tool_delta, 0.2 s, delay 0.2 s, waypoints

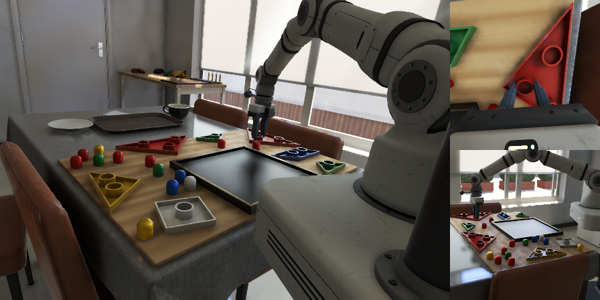R 157 283 1073, -1 100 0, 72 1 69, 36. Camera 321, 3 32 95, 100 -9 0

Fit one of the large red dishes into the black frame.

R497497484499500500489
